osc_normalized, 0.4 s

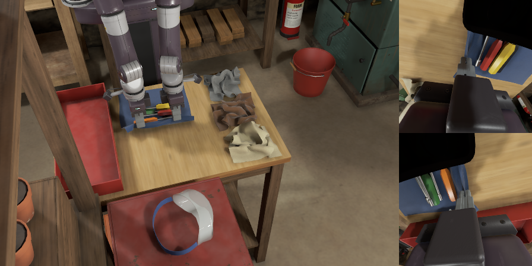R 456 -71 846, 5 0 -100, 100 1 5, 2. L 456 58 846, 5 0 -100, -100 0 -5, 2. Base. Camera 1479 -89 1874, -66 15 -74, 25 97 -3

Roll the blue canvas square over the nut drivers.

[-0.130, -0.006, 0.124, 0.009, -0.109, 0.000, 0.94, -0.130, -0.002, 0.127, 0.002, -0.123, -0.002, 0.95, 0.000, 0.000, 0.000]
